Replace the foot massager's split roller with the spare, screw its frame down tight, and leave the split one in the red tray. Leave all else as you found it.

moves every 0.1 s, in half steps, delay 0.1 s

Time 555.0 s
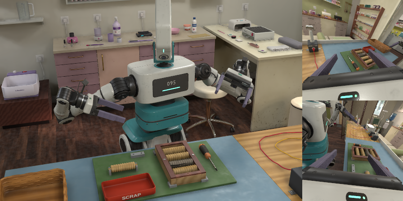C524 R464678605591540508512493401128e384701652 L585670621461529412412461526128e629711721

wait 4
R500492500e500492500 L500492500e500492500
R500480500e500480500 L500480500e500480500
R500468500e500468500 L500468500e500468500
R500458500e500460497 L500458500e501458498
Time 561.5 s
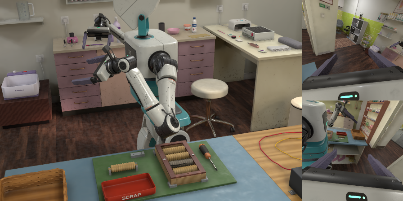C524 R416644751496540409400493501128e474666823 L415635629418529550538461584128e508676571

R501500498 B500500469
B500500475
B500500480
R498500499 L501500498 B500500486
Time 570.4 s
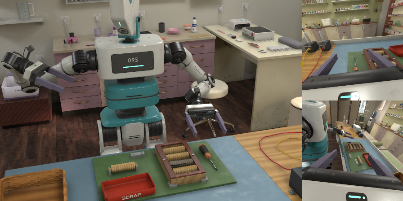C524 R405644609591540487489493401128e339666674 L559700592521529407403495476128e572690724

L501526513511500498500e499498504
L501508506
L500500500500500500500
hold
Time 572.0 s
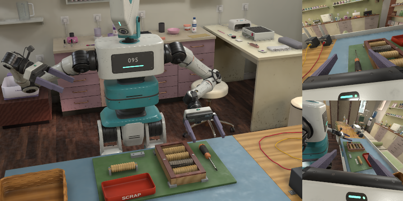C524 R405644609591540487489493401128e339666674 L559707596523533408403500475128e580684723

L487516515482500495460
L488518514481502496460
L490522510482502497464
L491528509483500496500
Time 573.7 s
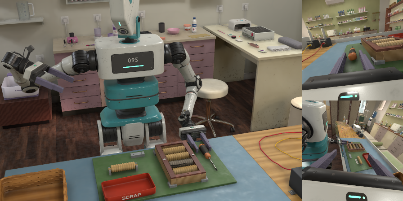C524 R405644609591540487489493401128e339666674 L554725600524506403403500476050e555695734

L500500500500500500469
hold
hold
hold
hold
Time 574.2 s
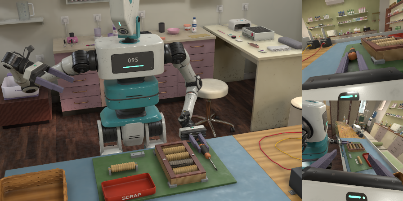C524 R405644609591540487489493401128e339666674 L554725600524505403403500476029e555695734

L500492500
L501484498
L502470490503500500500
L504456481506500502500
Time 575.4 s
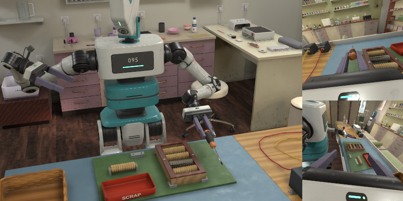C524 R405644609591540487489493401128e339666674 L556697585523532408403500476028e579690712

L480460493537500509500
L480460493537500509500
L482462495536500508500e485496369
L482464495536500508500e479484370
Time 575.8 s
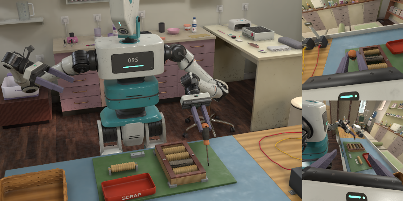C524 R405644609591540487489493401128e339666674 L552688583520558421403500476028e583689686

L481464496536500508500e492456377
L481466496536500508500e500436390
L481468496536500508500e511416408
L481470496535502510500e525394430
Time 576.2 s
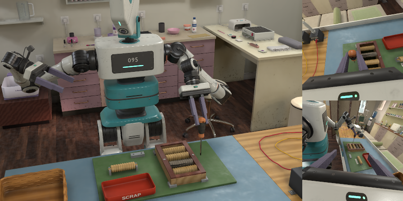C524 R405644609591540487489493401128e339666674 L547681582515578440403500476028e581680659

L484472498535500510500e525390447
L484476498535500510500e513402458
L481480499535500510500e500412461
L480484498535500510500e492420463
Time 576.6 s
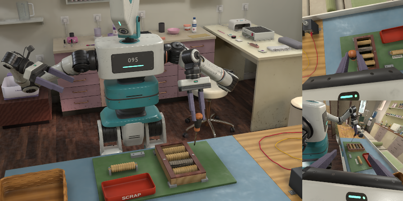C524 R405643609591540487489493401128e339666674 L544675582510593464403501476028e586658646

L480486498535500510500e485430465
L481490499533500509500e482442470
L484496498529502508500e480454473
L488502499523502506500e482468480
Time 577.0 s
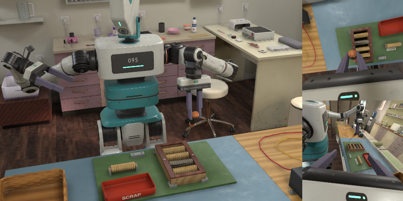C524 R405644609591540487489493401128e339666674 L540673581503599490403500476028e583642638

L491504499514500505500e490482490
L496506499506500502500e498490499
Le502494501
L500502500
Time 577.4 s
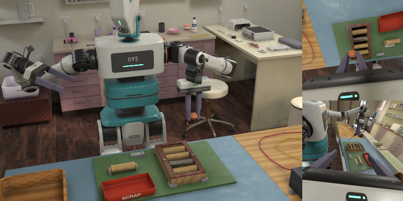C524 R405644609591540487489493401128e339665675 L538674581500600499403500476028e580637635

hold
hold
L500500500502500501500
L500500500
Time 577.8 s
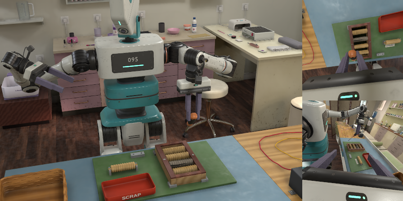C524 R405644609591540487489493401128e339666674 L538674581500600499403500476028e581637635

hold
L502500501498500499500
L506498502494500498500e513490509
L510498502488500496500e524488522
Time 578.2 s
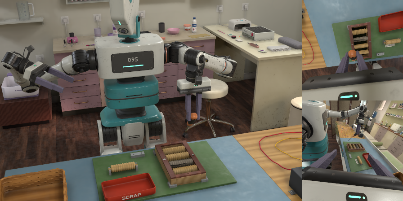C524 R405644609591540487489493401128e339666674 L538674581500600499403500476028e581637635

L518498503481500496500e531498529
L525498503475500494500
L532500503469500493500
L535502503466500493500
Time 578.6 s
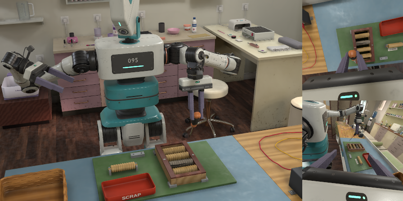C524 R405644609591540487489493401128e338666674 L543674582505598482403500476028e587636642

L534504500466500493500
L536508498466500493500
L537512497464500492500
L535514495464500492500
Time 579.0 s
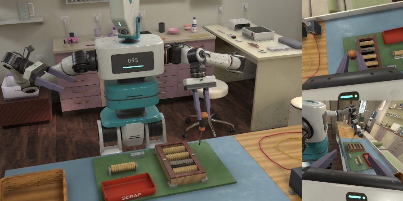C524 R405644609591540487489493401128e338666674 L551675582511589456403500476028e596639656

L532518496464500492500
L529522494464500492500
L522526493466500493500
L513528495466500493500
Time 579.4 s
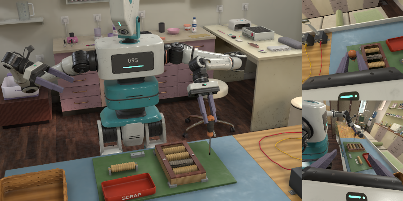C524 R405644609591540487489493401128e338666674 L558680581516572433403500476028e602643673

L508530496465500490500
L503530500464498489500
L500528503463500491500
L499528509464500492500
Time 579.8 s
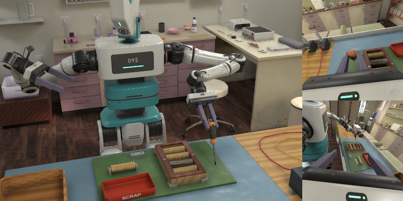C524 R405644609591540487489493401128e338666674 L559687580521551416403500476028e603648683

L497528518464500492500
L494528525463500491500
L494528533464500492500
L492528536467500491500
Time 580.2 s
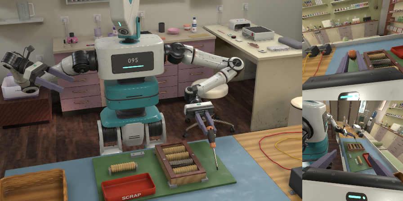C524 R405644609591540487489493401128e338666674 L558694585523525406403500476028e602655689

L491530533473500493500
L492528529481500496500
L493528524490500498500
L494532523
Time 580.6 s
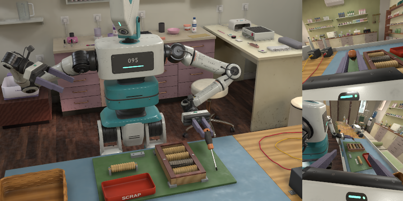C524 R405644609591540487489493401128e338666674 L556700592524505403403500476028e600664691

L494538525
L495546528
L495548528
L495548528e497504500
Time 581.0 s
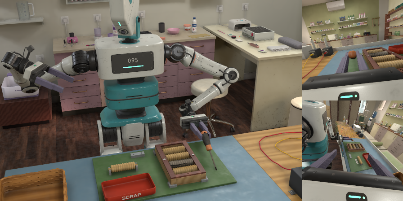C524 R405644609591540487489493401128e338666674 L554706598524501403403500476029e598669691

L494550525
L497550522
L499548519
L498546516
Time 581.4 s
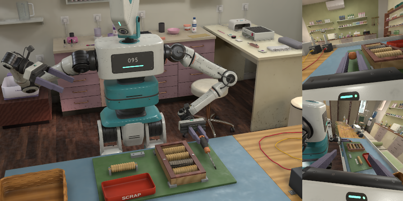C524 R405644609591540487489493401128e339666674 L553715603523501403403500477029e596672691

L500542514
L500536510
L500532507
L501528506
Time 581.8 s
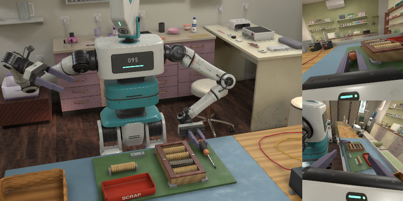C524 R405644609591540487489493401128e339666674 L553721605524501403403500476028e594676692

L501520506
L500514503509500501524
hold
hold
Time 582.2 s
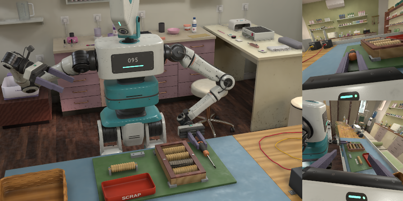C524 R405644609591540487489493401128e339666674 L553723606524502403403500476028e593677692

hold
hold
hold
hold
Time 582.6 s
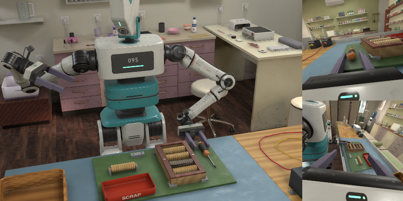C524 R405644609591540487489493401128e339666674 L552725606524505403403500476052e593677692

hold
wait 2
L501500498
L502500497
L502500494
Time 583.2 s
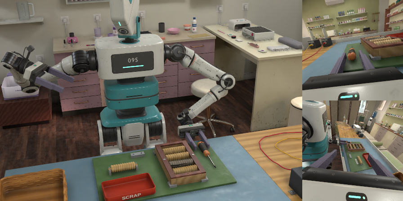C524 R405644609591540487489493401128e339666674 L553725606524505403403500476052e593676692

L502500490
L503500485
L504502483
L503502485
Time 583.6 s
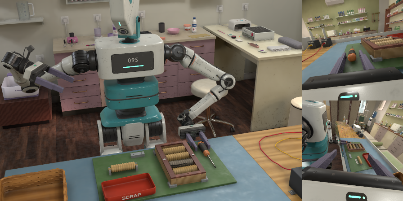C524 R405644609591540487489493401128e339666674 L553725603524505403403500476052e593676691

L502500490
hold
hold
L498500499
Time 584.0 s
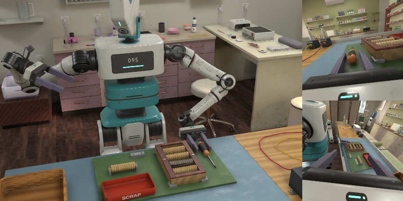C524 R405644609591540487489493401128e339666674 L554725601524505403403500476052e593676690

hold
hold
L504500501500500500460
L506500502500500500460
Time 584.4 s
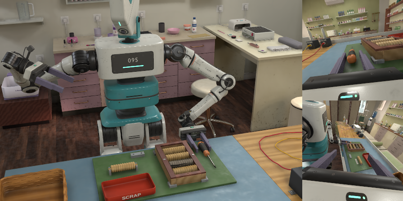C524 R405644609591540487489493401128e339666674 L554725601524505403403500476052e593676690

L503502502500500500460
hold
L500500500
L500500500500500500467
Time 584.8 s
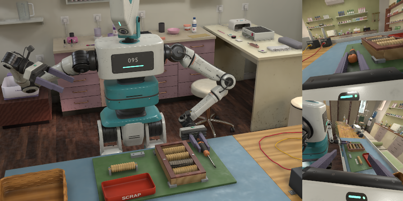C524 R405644609591540487489493401128e339666674 L555725601524505403403500476030e594676691

hold
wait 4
L500492500
L500484497
L502468490503500500500
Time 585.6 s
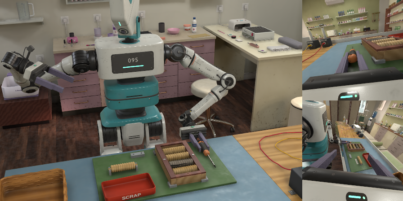C524 R405644609591540487489493401128e339666674 L554724601524506403403500476030e594676691

L507454480504500501500
L508442464509500501500
L510434451513500502500
L509432450518502505500e521446491
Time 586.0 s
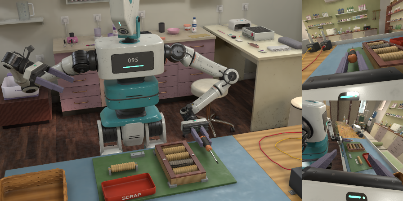C524 R405644609591540487489493401128e339666674 L556713595524512404403501476030e597670691

L503436453523502506500e518448485
L497444466525500506500e514456483
L491454479530500506500e509462480
L485460487533500509500e506468475
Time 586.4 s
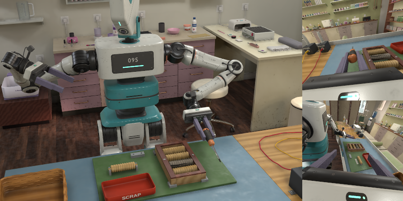C524 R405644609591540487489493401128e339666674 L556700586523530407403500476030e601659688

L483462493536500508500e502476470
L482466495536500508500e500478461
L482470495536500508500
L482470495536498508500
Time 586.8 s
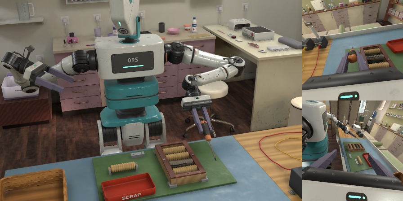C524 R405644609591540487489493401128e339666674 L553691584520555419403500477030e602652681

L481472496537500509500
L482474497537500509500
L482474497536500508500
L480478498536500508500
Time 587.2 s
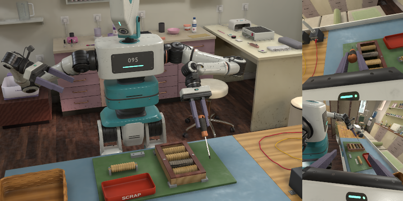C524 R405644609591540487489493401128e339666674 L549684583515576437403500476030e600648668

L480480498536500508500
L480482498536498508500
L481484499536498508500
L481486499536500508500e468476448
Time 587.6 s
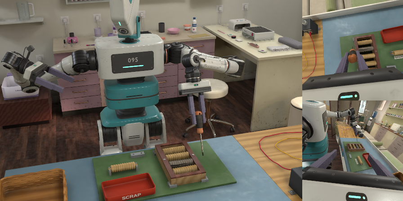C524 R405644609591540487489493401128e339666674 L545680582511590458403500476030e594643654

L481488499533500509500e469462454
L482492497533500509500e472460460
Re500498503 L482496497531500507500e469466464
L487502498525500506500e475476473
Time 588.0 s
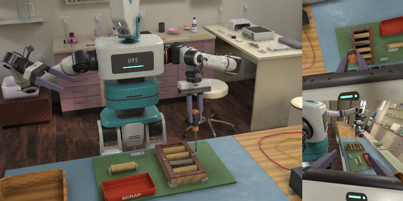C524 R405643609591540487489493401128e338666674 L540677581503599487403500476030e588636643

L491506499518500503500e483482483
L496506499509500501500e491488491
L497506500503500502500
hold
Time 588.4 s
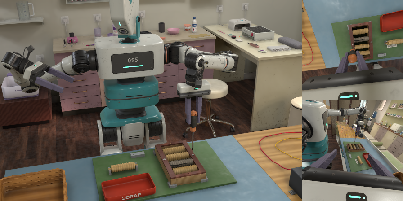C524 R405644609591540487489493401128e339666674 L538678581501600499403500476030e583632638

hold
hold
L502508490501506498500e495484497
L505516482501516498500e495482497
